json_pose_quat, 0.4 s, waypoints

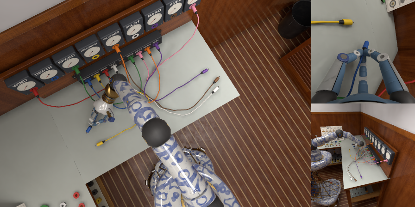R 585 252 907, -27 78 -57, 72 55 42, 1, tips 0 -9 148, 7 4 147, -8 4 149. Base. Camera 342 50 2018, 16 -9 -98, -50 -87 0
{"arm": {"position": [0.585, 0.252, 0.907], "rotation": [0.294, -0.307, -0.830, -0.361], "gripper": 0.001, "thumb": [0.000, -0.009, 0.148], "index": [0.007, 0.004, 0.147], "middle": [-0.008, 0.004, 0.149]}, "base": [0.000, 0.000, 0.000]}

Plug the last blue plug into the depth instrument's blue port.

{"arm": {"position": [0.532, 0.250, 0.982], "rotation": [0.275, -0.382, -0.774, -0.424], "gripper": 0.000, "thumb": [0.000, 0.003, 0.142], "index": [-0.005, -0.003, 0.141], "middle": [0.006, -0.003, 0.140]}}
